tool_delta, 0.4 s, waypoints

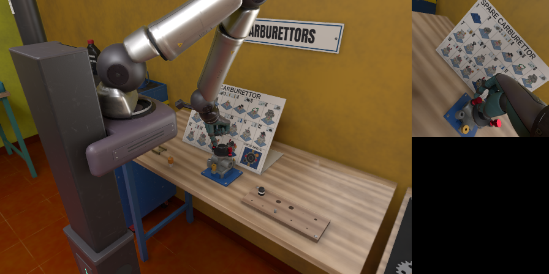R 20 525 912, 0 100 0, 43 0 90, 0, tips 6 37 124, 24 54 125, 7 45 69, -10 42 62, -22 40 56. Base. Camera 657, -1 48 87, 100 2 0

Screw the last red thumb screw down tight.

R500500500500500499500t511508497i494492496m500500499r500500500l501500499 B500500500
